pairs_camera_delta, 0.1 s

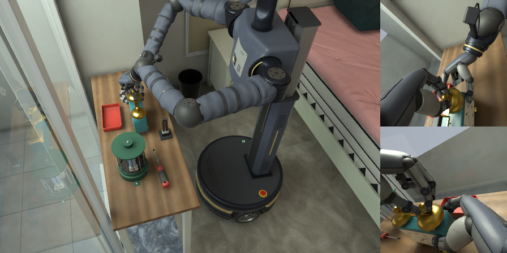R -254 -123 1455, 25 95 -19, -96 21 -19, 52, tips 16 13 124, 24 80 125, 7 80 125, -10 43 56, -22 42 51. L -248 -155 1395, -1 65 76, 78 48 -40, 8, tips 16 -35 125, 24 -59 126, 5 -59 125, -10 -42 56, -22 -42 51. Base. Camera 1124, 1 -64 -77

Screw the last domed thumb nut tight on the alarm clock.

R: position x=+0 y=+1 z=+0 rotation rx=+0.0 ry=+0.1 rz=-0.1 grip=-15 thumb thumb_x=+0 thumb_y=+30 thumb_z=-7 index index_x=-1 index_y=-14 index_z=-2 middle middle_x=-1 middle_y=-15 middle_z=-3 ring ring_x=+0 ring_y=+0 ring_z=+0 little little_x=+0 little_y=+0 little_z=+0 | L: position x=-1 y=-1 z=-1 rotation rx=+0.4 ry=+3.3 rz=+4.4 grip=-8 thumb thumb_x=-1 thumb_y=-12 thumb_z=-4 index index_x=-1 index_y=+6 index_z=-2 middle middle_x=+1 middle_y=+5 middle_z=-2 ring ring_x=-1 ring_y=+0 ring_z=-1 little little_x=+0 little_y=+0 little_z=+0 | base forward=+0 left=+0 turn_left=+0.0
